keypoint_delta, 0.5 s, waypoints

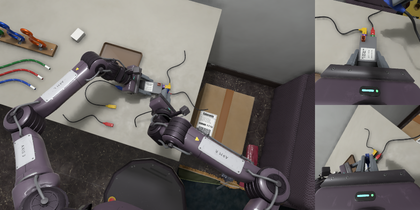R 35 830 226, 12 61 78, 58 60 -55, 13. L -36 925 282, 70 71 -11, -16 0 -99, 51. Camera 943, 0 98 21, 100 0 0

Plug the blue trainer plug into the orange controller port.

R500501500529505492473495508 L500502500502499509500499490
